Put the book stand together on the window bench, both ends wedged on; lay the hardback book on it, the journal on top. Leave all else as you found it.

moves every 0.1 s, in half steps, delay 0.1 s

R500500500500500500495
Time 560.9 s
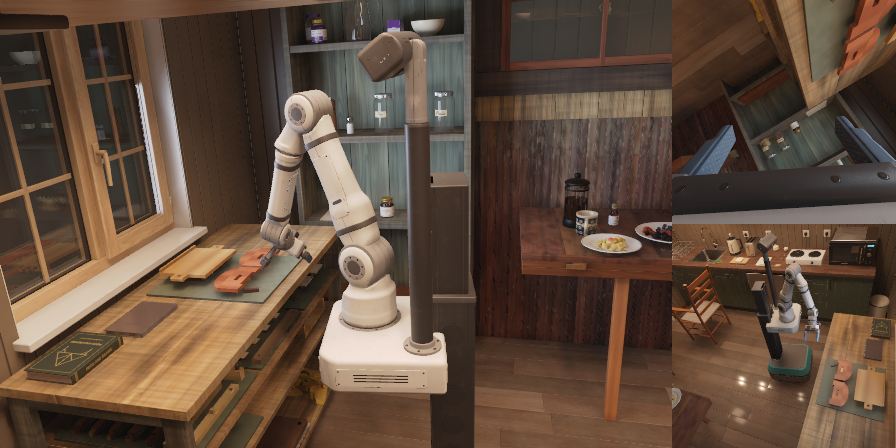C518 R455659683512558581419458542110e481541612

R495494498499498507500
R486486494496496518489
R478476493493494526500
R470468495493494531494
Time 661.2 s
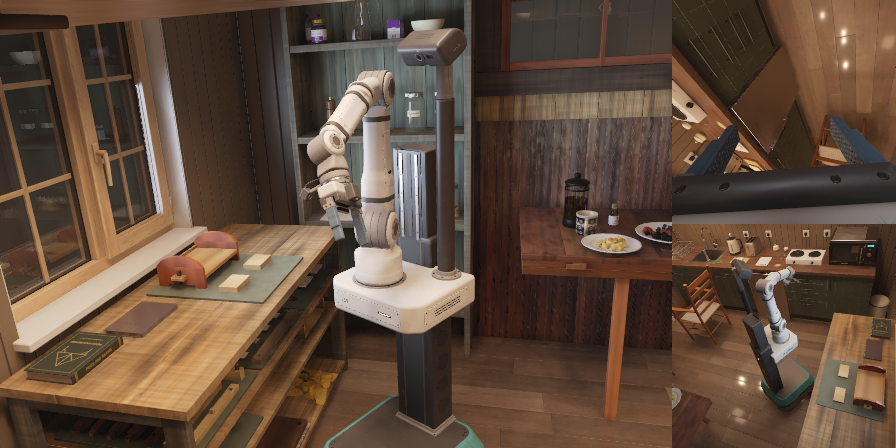C518 R495605548517580442552543574100e525534662

B518500381
R500500500 B519500378
B520497377
B520497374
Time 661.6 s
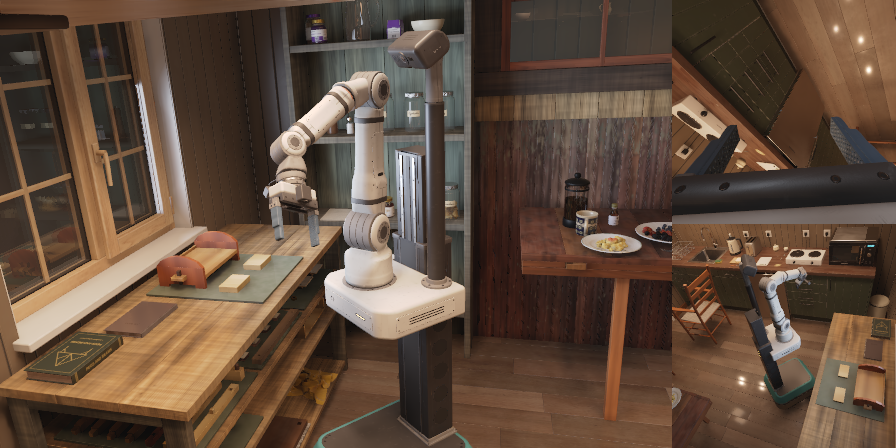C518 R461606556502580440568543559100e518534660

B518499374
B521494380
B522493387
B518498395
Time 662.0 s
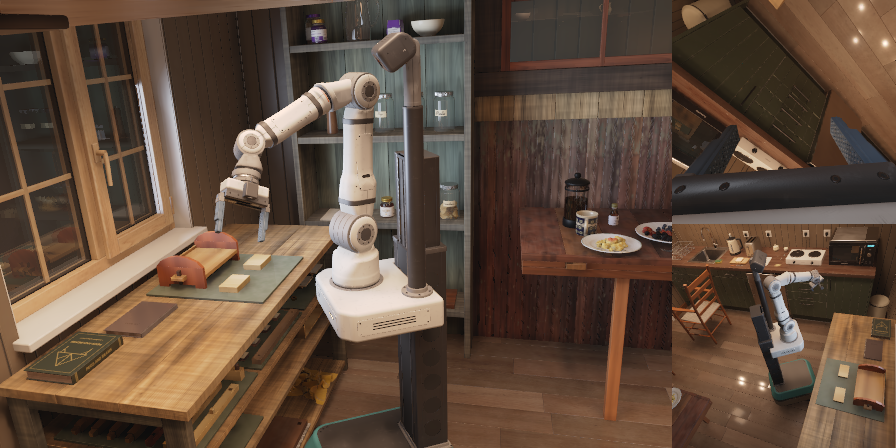C518 R430606573488580441581542540100e513534659

B519494399
B520491410
R490500512 B515496418
B514494421
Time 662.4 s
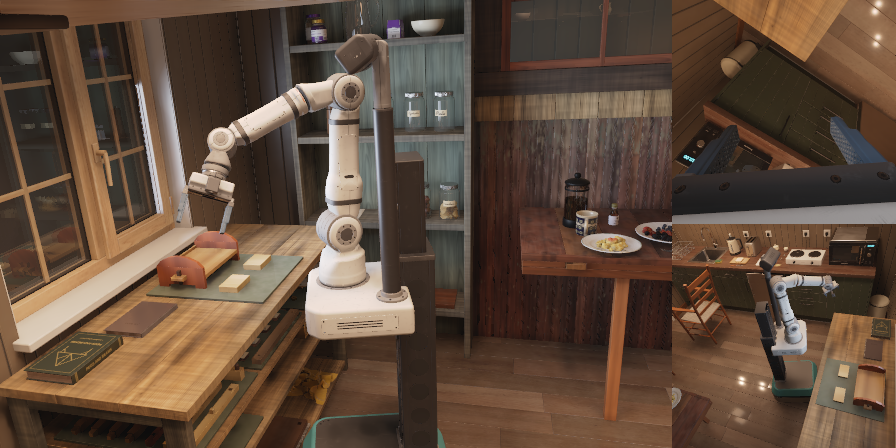C518 R402606598471580447589542515100e505534657

B516489435
B513492442
R507500487 B511493445
B510490457
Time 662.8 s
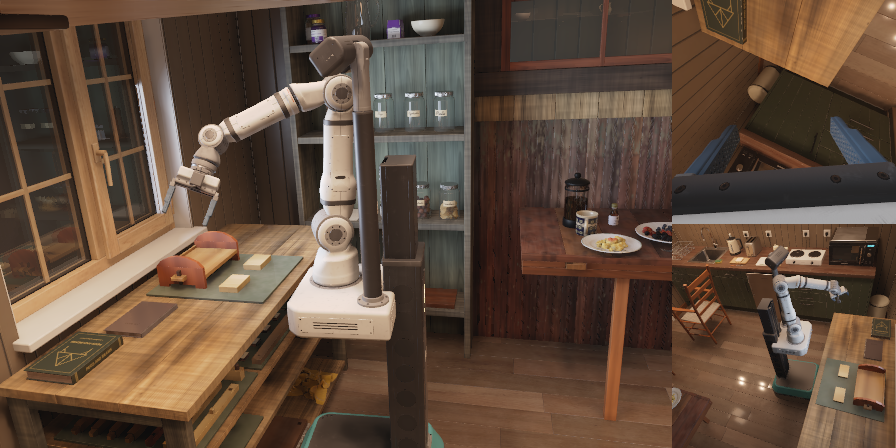C518 R388605617462580454590543500100e499534659

B507491462
B505491464
B504489473
R498500505 B502489481
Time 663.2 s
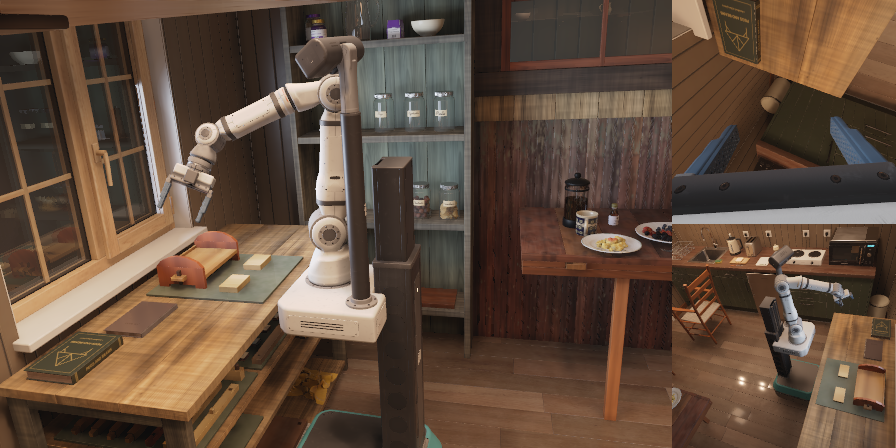C518 R383606628459580457590542492100e497534659

R501500497500498500500 B501489487
hold
R498500501
hold
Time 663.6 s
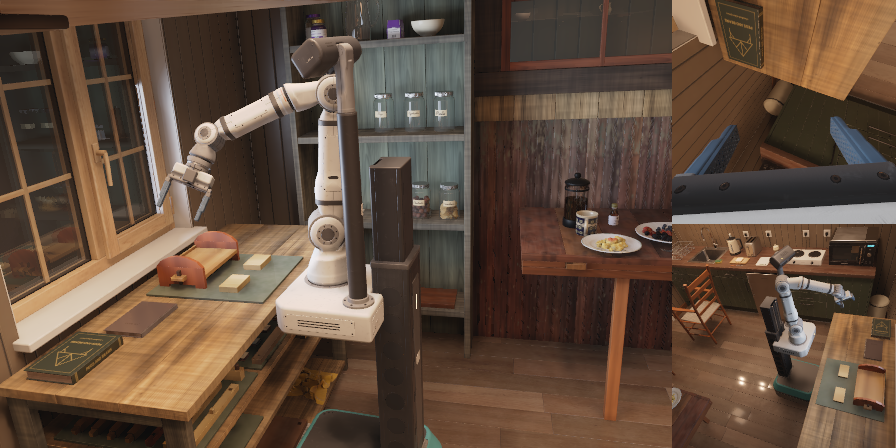C518 R381606630458580457590542491100e496534660

hold
hold
hold
hold
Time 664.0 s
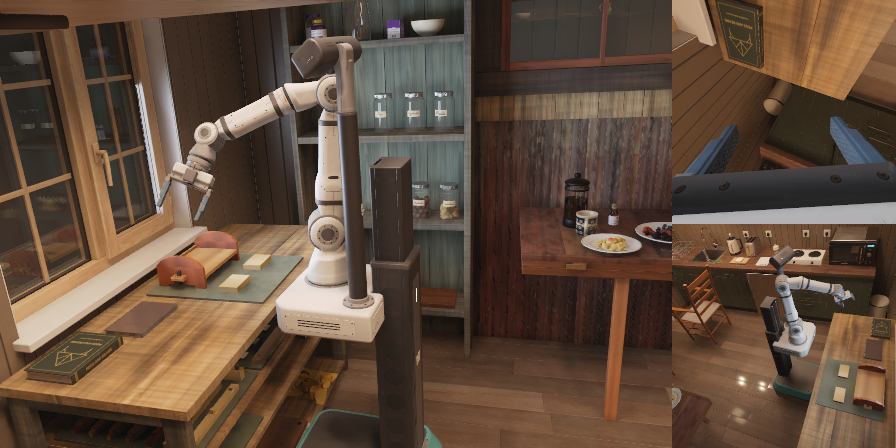C518 R381606630458580457590542491100e496534660

R479514495493508499500 B500500500
R459530490485518497500
R443542489480524497500
R438546490480528497500
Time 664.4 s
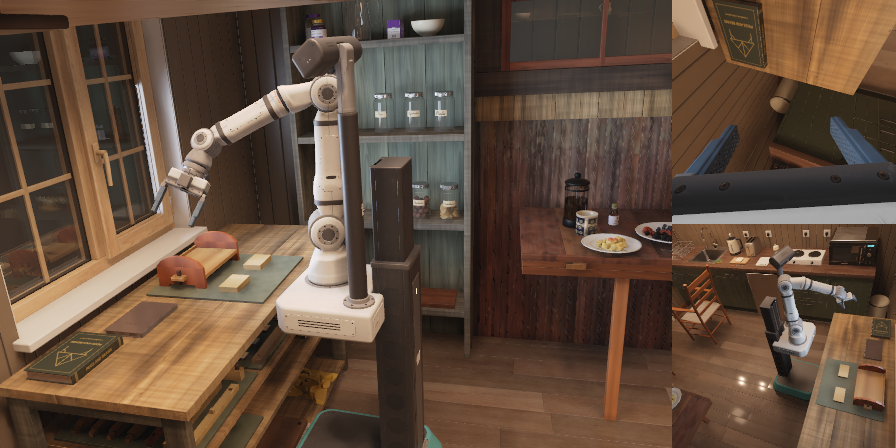C518 R376610629456577455590540480100e492534659

R435548489480530497500
R433550488480530497500
R431552489482532496500
R431552489485532497500
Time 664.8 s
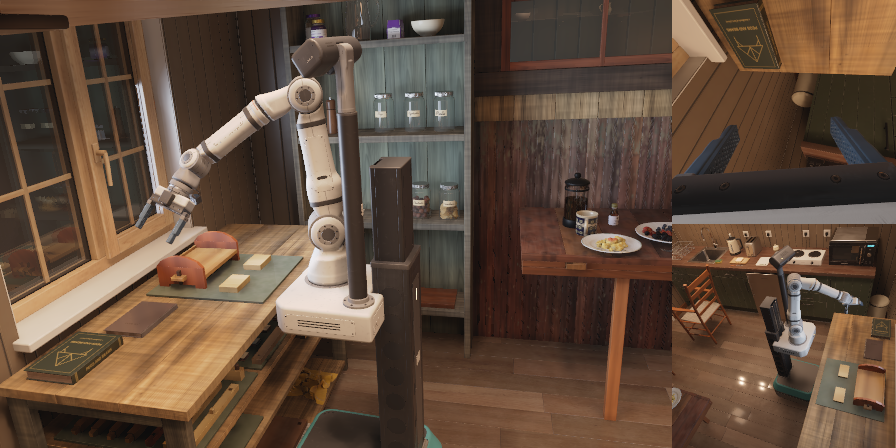C518 R361621626448572454584532456100e476534658

R430550487487532498500
R429552490489534497500
R427554491491534496500
R427552491491534496500
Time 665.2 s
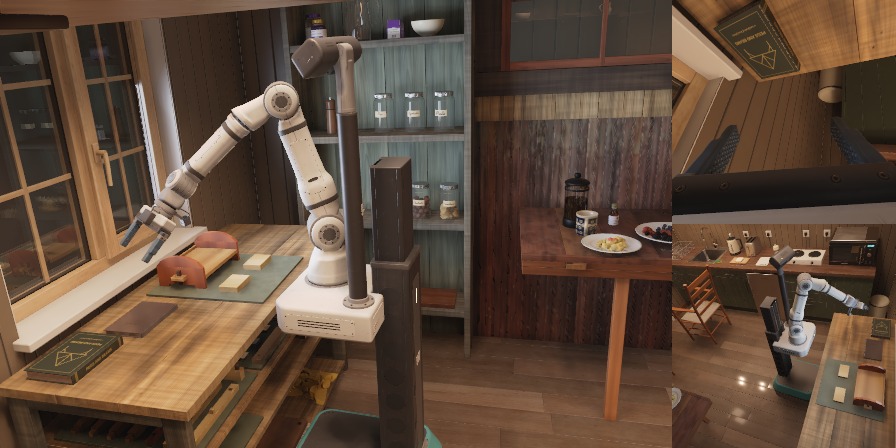C518 R346632624440570462571525434100e459537656

R430552492494536497500
R430552492494536497500
R430552492495534496500
R428552492496536497500
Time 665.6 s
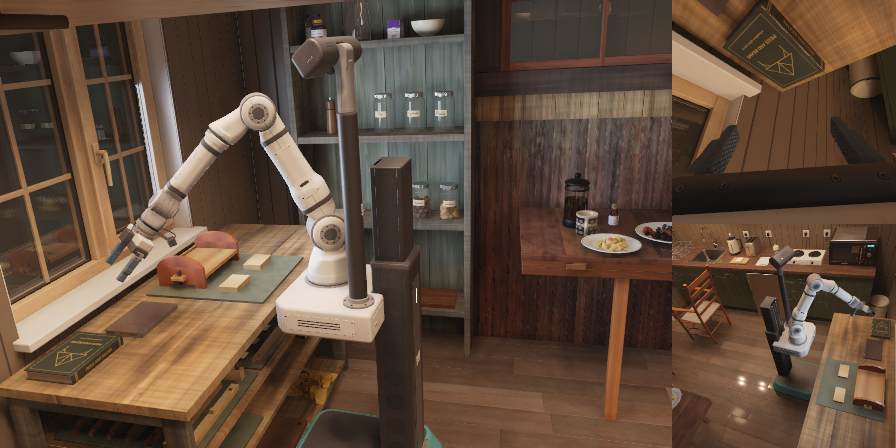C518 R329646622434571476549518415100e439545650

R430550492496536497500
R433550492496536497500
R433548492496534497500
R433548492495534496500
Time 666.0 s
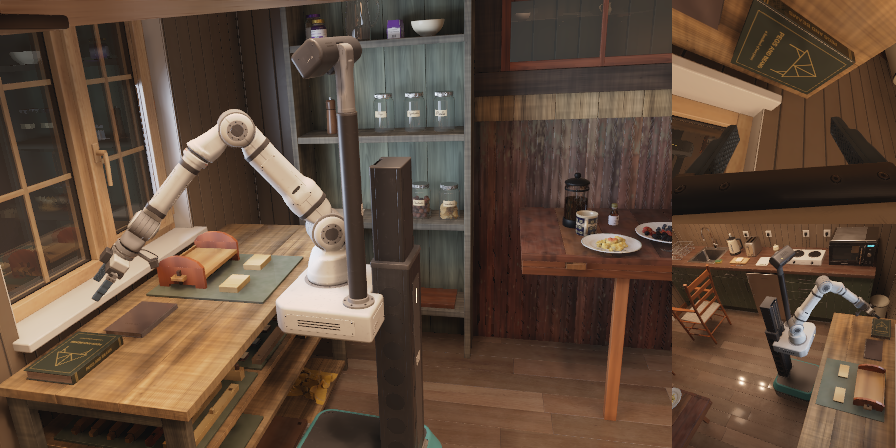C518 R316656621431572491528514405100e428553645

R435548491494536497500
R435548493494536497500
R437548492494534497500
R437548492492534497500
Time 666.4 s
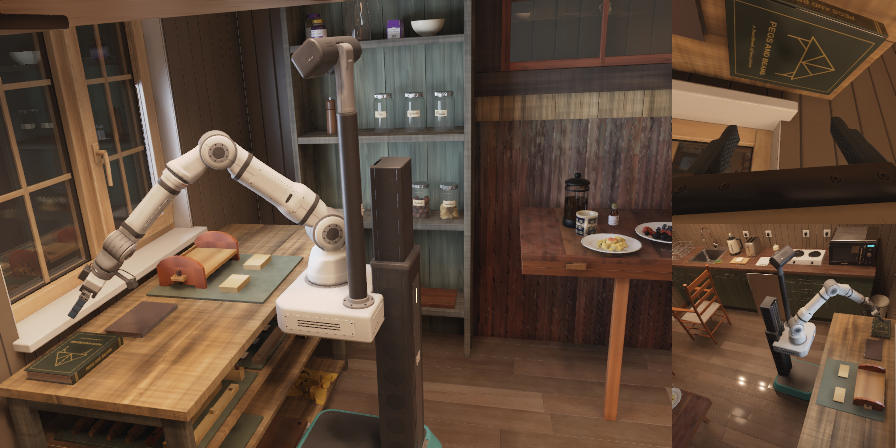C518 R301669619434575507500509400100e411569636

R437548492490534498500
R442546492489532497500
R461544494491526496500
R479536495493520495500
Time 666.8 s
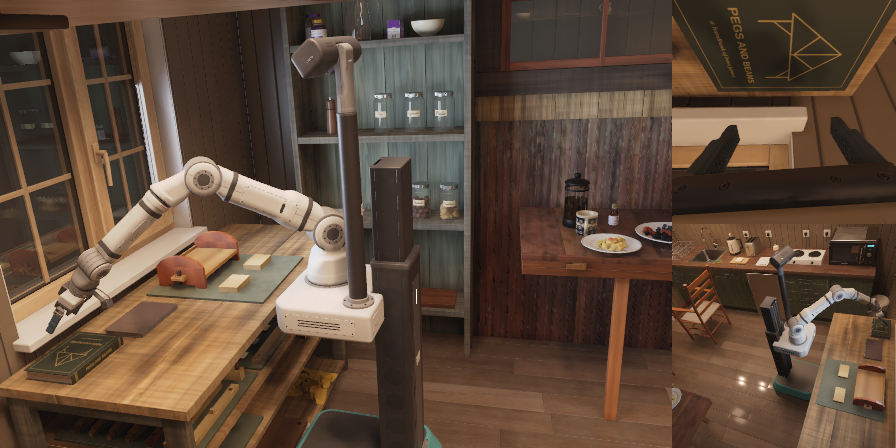C518 R289679617439578516477502403100e401585632

R492520497
R497506499498504501500
hold
hold
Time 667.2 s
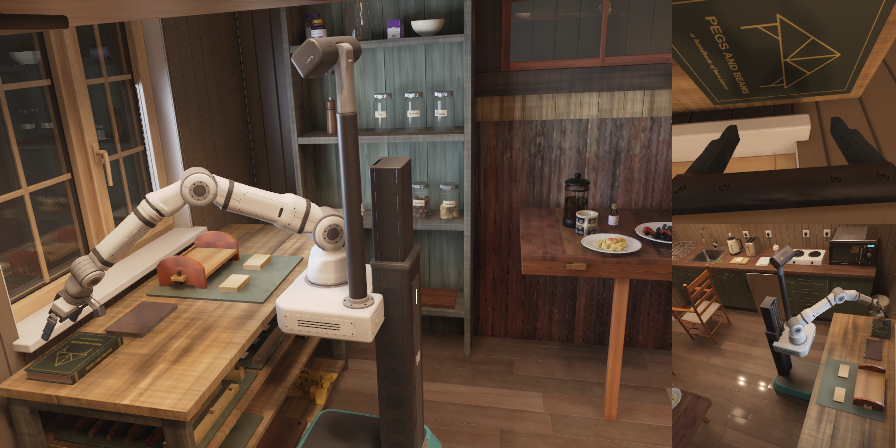C518 R288682617441579517472500404100e400589631

R480520508
R457542518500498500500
R446558522
R448554521
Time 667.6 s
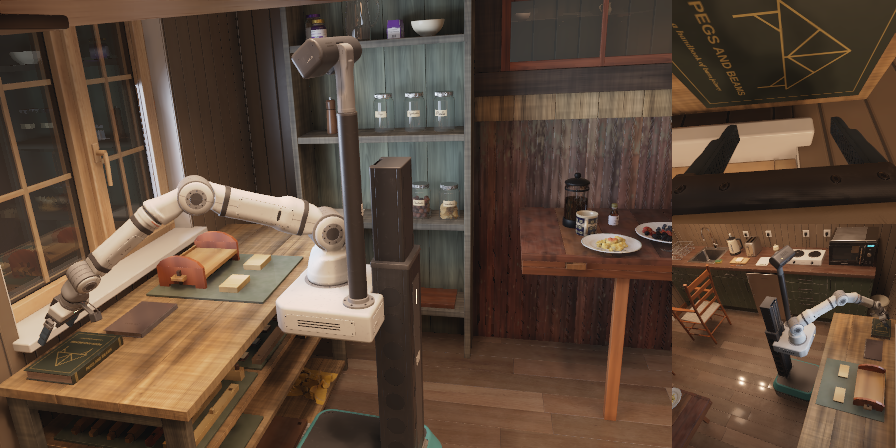C518 R280690620441579517472500404100e394599632

R456546516
R465540511
R471536509
R477532508
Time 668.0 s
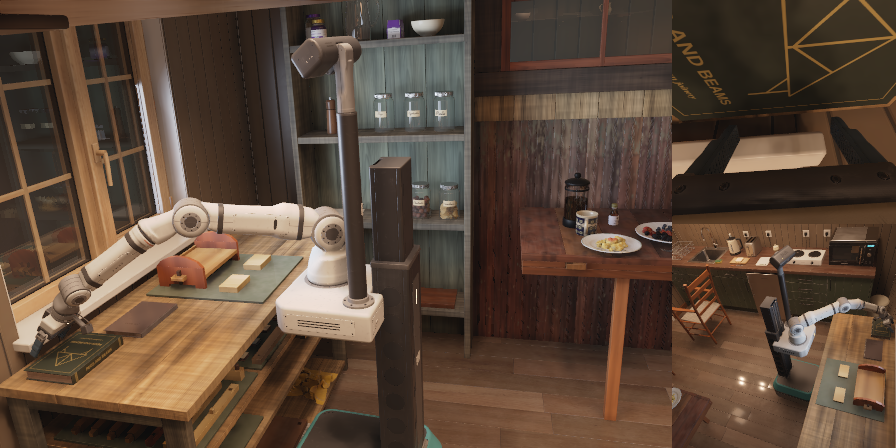C518 R272699622441579517472500404100e390614634

R494522501
R513510495500498500500
R536500486500496500500
R551500480500494500500
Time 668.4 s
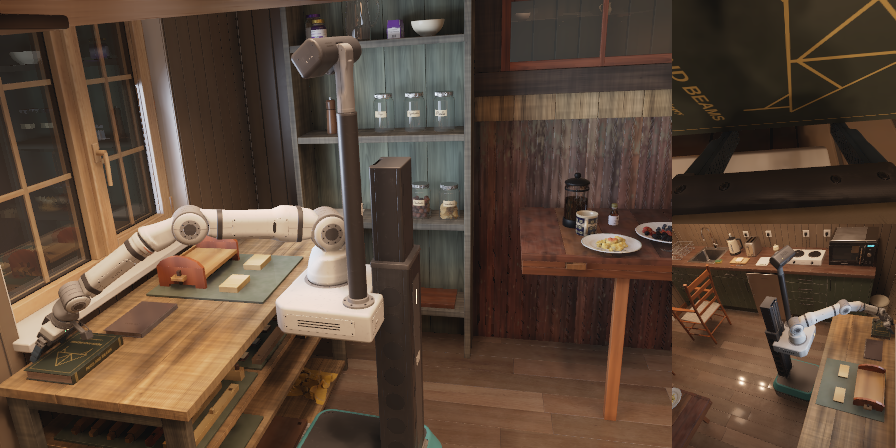C518 R274702622440579516474500404100e390614633

R570502474501492497500
R584506472500490496500
R594506473500490496500
R601506474500492496500
